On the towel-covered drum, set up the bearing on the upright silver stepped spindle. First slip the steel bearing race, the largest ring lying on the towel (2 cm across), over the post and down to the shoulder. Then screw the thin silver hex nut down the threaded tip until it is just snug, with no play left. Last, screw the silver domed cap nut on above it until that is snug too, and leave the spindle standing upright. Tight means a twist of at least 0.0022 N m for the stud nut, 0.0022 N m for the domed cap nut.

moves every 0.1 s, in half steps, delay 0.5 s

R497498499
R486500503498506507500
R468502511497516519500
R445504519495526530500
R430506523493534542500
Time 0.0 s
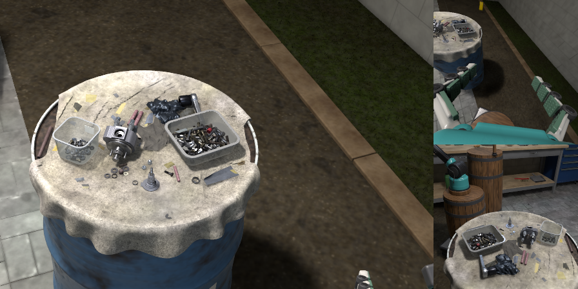C543 R584661355517553583598495483116

R420508527491540549500
R416510531490540551460
R418512537492542550460
R421514540491542549460
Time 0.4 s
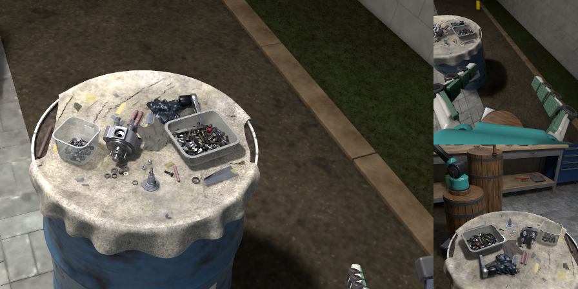C543 R580662357519557580597504475116

R424518543492544546500
R430520545493548543460
R434522550493550543460
R434526556493550543460
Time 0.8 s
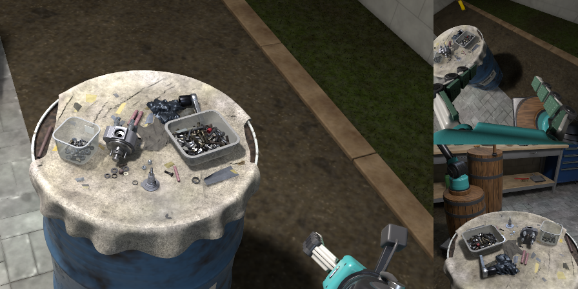C543 R563664363519568570578533447116

R437528559495550541460
R439530563495550541460
R444532565495550541460
R449534567494552539465
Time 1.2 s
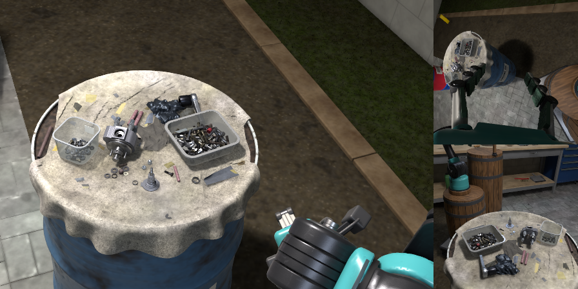C543 R547669373518578560539550423080

R454536570495554536500
R458538573494554535500
R462540577494554535500
R465542580496556534500
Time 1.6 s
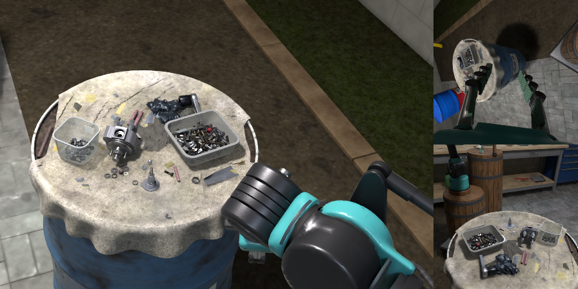C543 R534676387513586549491551414054

R470544583496556534500
R475546583494556535500
R480548585494556533500
R484548586495556530500
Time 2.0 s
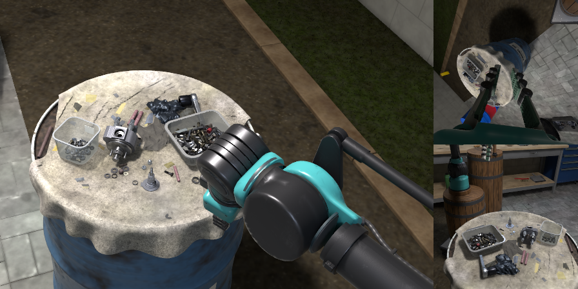C543 R524684403508591541445538426025

R489550586496558529500
R495552586496558529500
R501552585494558528500
R504552587493556526500
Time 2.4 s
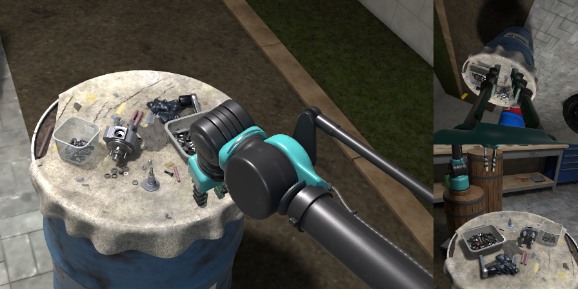C543 R517695421501594534412517456025

R506552586495556526500
R508554585495556526500
R508550581497552525500
R507546572496546523500
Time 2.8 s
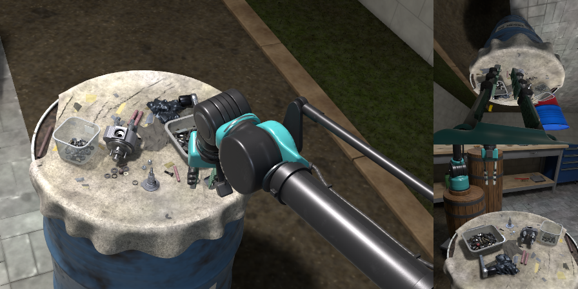C543 R515707441495595531400495498025

R507532555497536519500
R506520536498524512500
R502508516500512504500
hold
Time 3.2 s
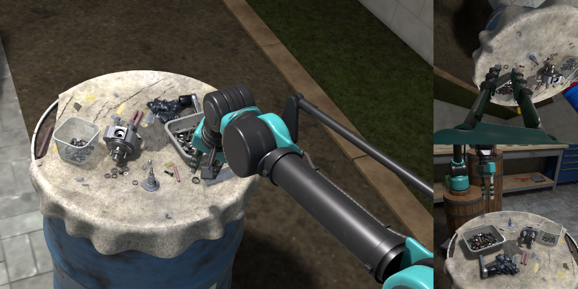C543 R516719460489595530411477540025

hold
hold
hold
hold
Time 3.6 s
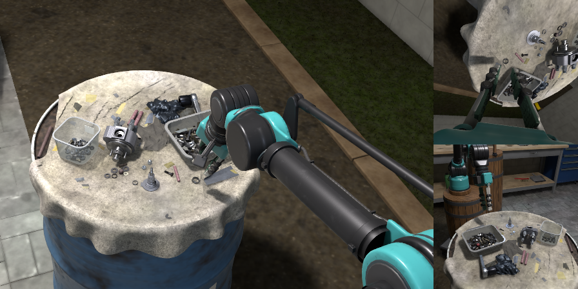C543 R517727471486594530426469560025

R502492495
hold
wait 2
R503500501496516506500
R502504506489532511500
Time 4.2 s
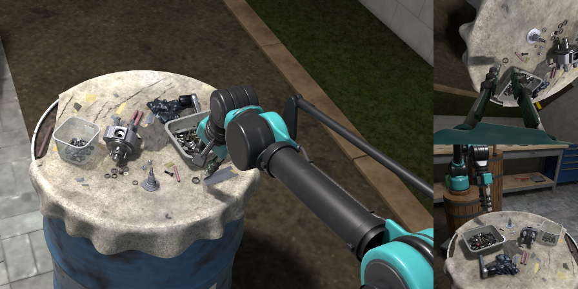C543 R517727471486594531427469561025

R502510510482548514500
R503512512479560517500
R503514514477566518500
R503514514476566520500
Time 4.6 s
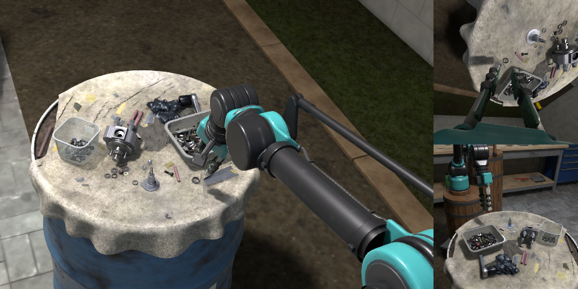C543 R517726471486594531427469560025

R501514514476566520500
R503514512476566520500
R503512512477562518500
R500510511481554516500
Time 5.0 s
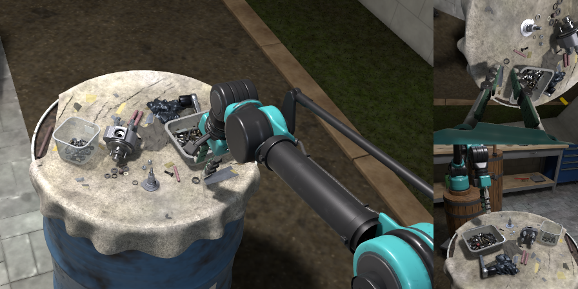C543 R517729473486596524455472585025

R500506506485538512500
R501502504492522507500
R503498501497510503500
hold
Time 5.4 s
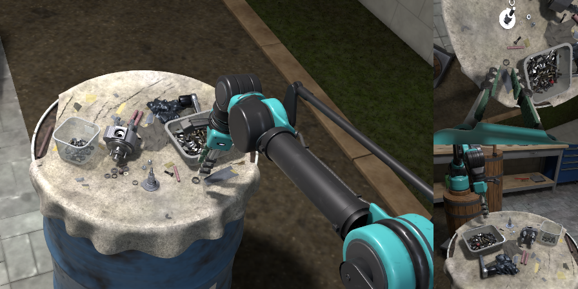C543 R517733477481597514505487599025

R501496497
hold
R499498498500496500500
R499500498503484497500
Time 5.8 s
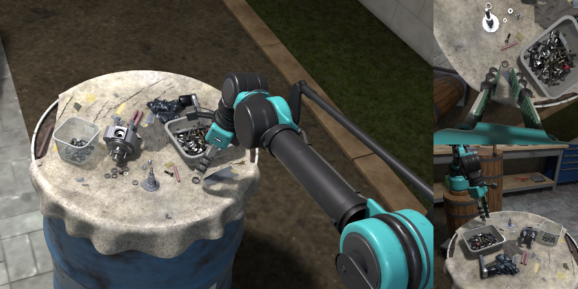C543 R517735479476597509535499594025

R499500496504468494500
R496502495506450489500
R494506496508436486500
R495508498509430486500
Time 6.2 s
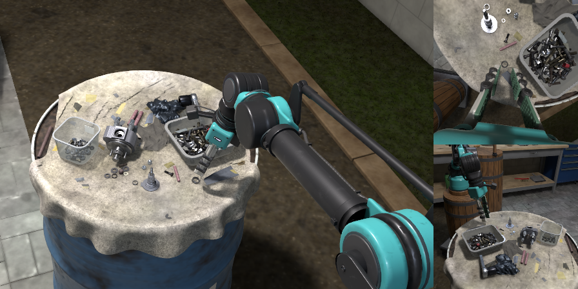C543 R517735479476597509536500593025

R495508498509428486500
R495508498508428486500
R495508498508428486500
R496510500506428487500
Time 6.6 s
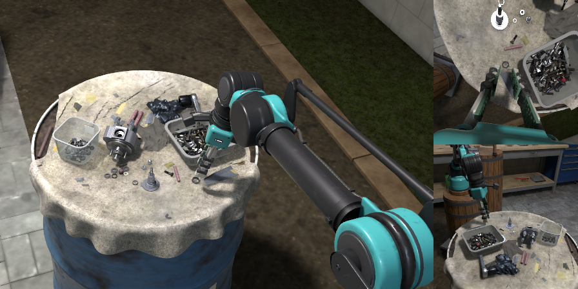C543 R516736478479598506508495600025

R496512500503428486500
R496514501501432487500
R496512501499438487500
R498508501498454490500
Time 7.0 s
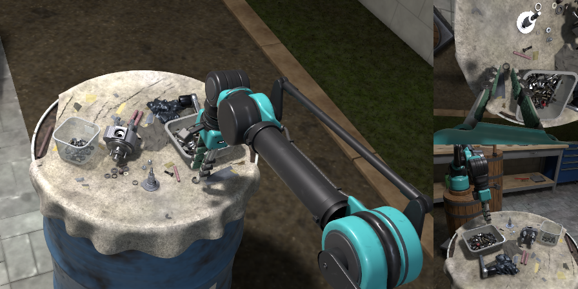C543 R515739479487599503454491589025

R500504500500470494500
R502500499501486497500
hold
R501496497500500500500
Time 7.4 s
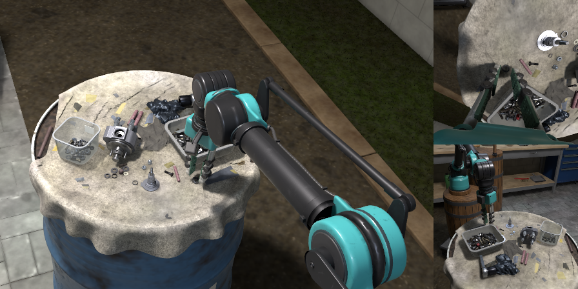C543 R514742479496600501416496553025

hold
hold
R501500497
R501506497
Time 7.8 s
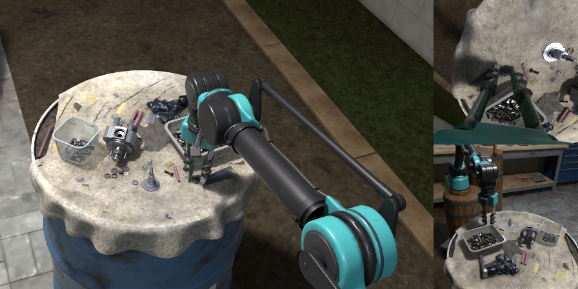C543 R514744479500600500407500536025

R501508497
R501506497
R501502497
R499502498
hold
R501498497
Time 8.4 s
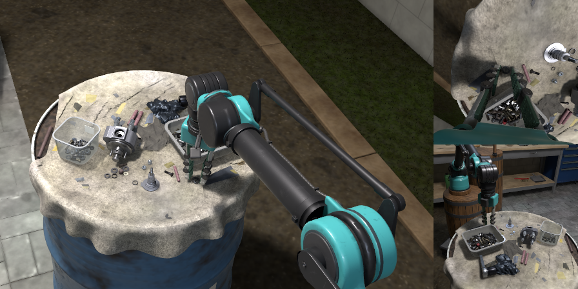C543 R514745479500600500407500536025

hold
hold
hold
hold
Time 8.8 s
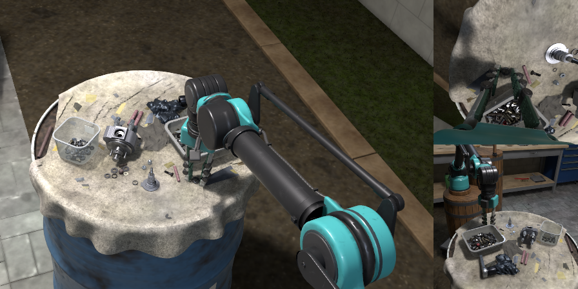C543 R514747479500600500407500536025

hold
hold
hold
hold
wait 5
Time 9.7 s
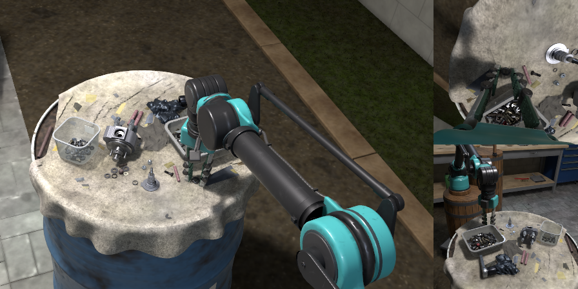C543 R514747479500600500407500536025

hold
hold
hold
hold
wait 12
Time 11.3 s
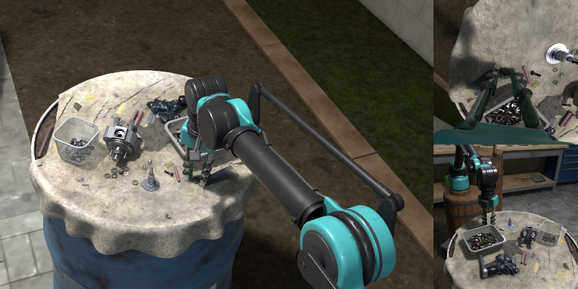C543 R514747479500600500407500536025

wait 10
R502498499500500500490
hold
hold
hold
hold
hold
hold
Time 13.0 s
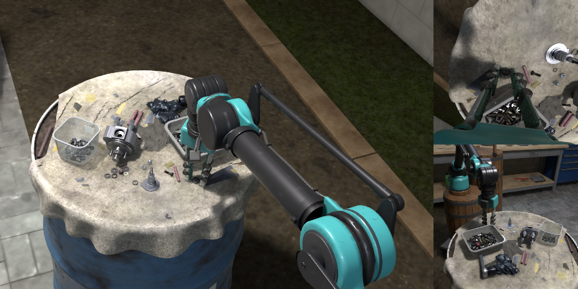C543 R514747479500600500407500536025

hold
hold
R501496497500500500504
hold
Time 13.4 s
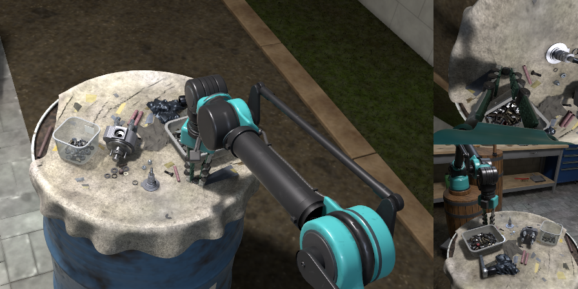C543 R514747480500600500407500536019

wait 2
R501478497
R500432496
R502406493
R503426492
R502462495
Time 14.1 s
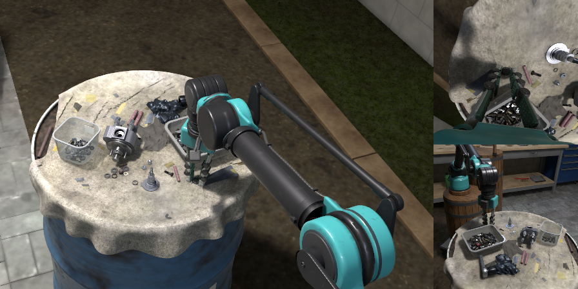C543 R514747479500600500407500536019

R500484496
hold
hold
hold
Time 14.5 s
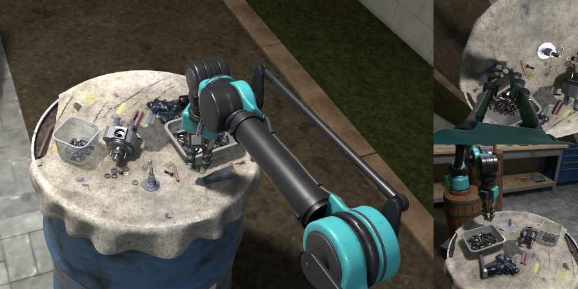C543 R514734479500600500407500536018

hold
hold
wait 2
R492494497504480500500
R483490496508458499500
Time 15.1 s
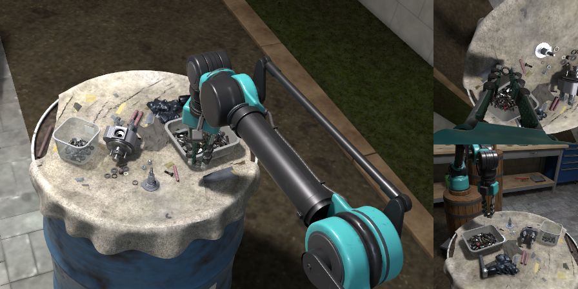C543 R514731478500600500407500536018

R476486492511440500500
R468486491513426499500
R466486490515418500500
R464486491515416500500
R464488491514414499500
R464490491516414496500
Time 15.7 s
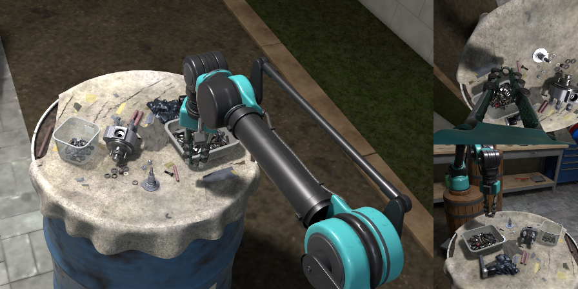C543 R511730478500600503401499516018

R464494491515416494500
R466496490512416491500
R466500490512416487500
R466502490512416487500
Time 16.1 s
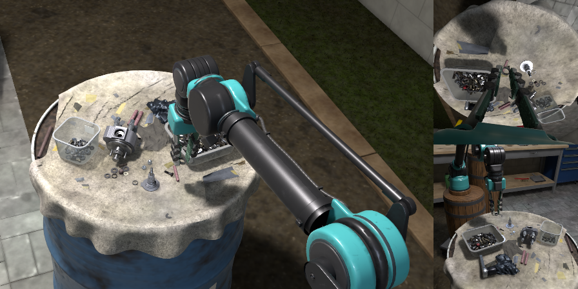C543 R504728477495599512410501456018

R466504490513422489500
R471502492512430491500
R480500493508448493500
R490498495505468496500
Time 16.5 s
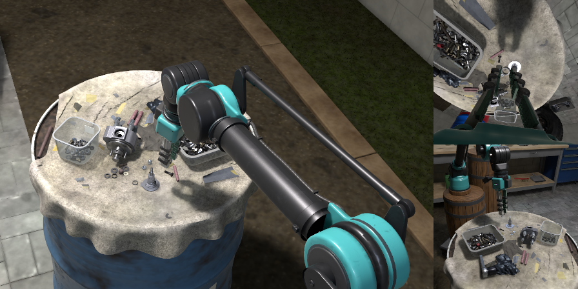C543 R496727475491598517455512412018

R494498496501486497500
R499496496500496500500
hold
R502496499500500500500
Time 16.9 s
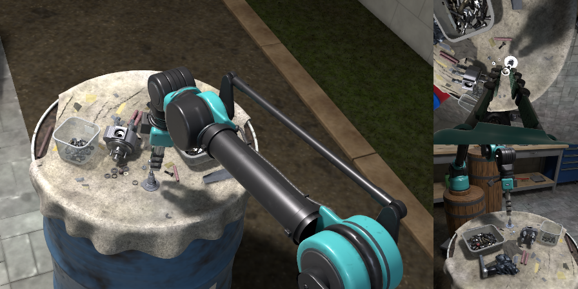C543 R489729473489597520509521403018

R502498499
R501508497
R501520497501500502500
R501524497
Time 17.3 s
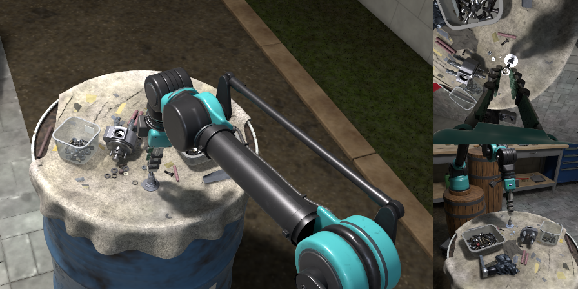C543 R487729473488597520519522404018

R501522497
R501520497
R502518499
R502508499
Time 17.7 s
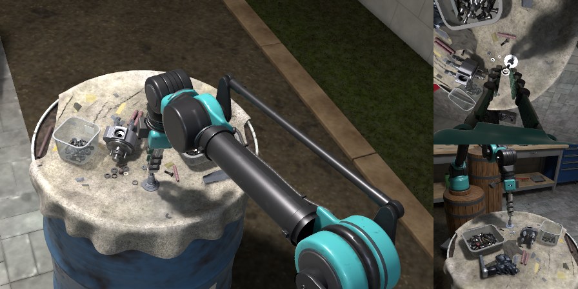C543 R487731473488597520519522404018

hold
hold
R499498498
hold
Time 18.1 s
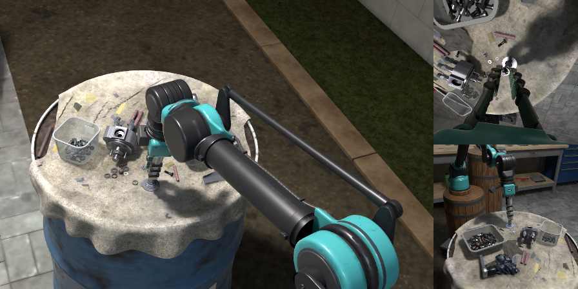C543 R487737473488597520519522404018

hold
R501498497
hold
hold
hold
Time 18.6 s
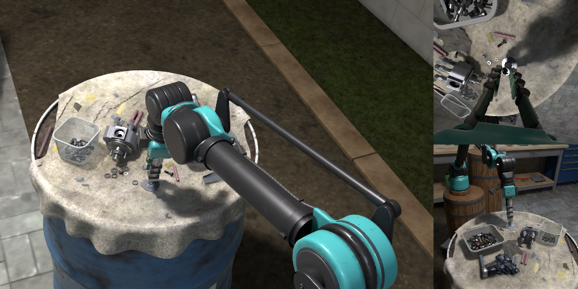C543 R487738473488597520519522404018

R501496497
hold
R501494497
R503496497
R503496497
hold
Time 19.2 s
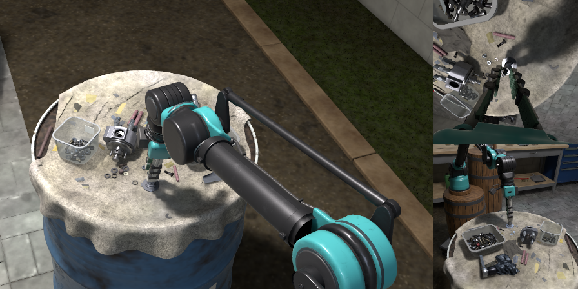C543 R487738473488597520519522404018

hold
hold
hold
R502496499
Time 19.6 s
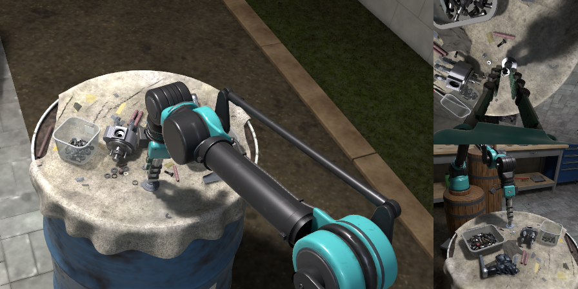C543 R487738473488597520519522404018

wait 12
R501498497
hold
hold
hold
hold
R501496497
hold
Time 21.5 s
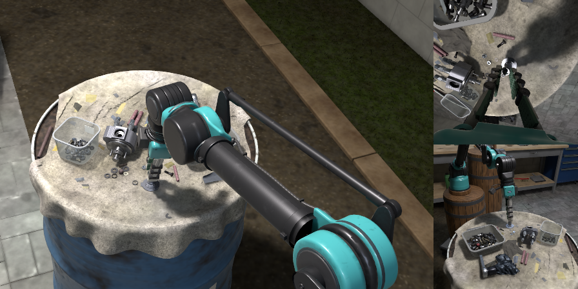C543 R487738473488597520519522404018

hold
hold
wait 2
R499498498
hold
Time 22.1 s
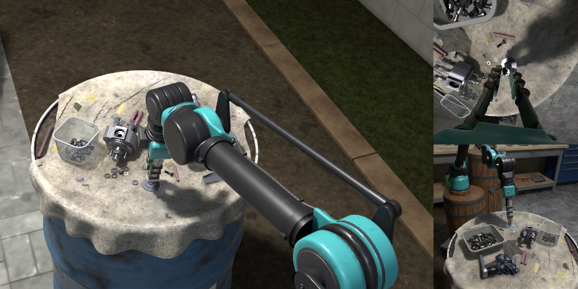C543 R487738473488597520519522404018

R501498497
hold
hold
hold
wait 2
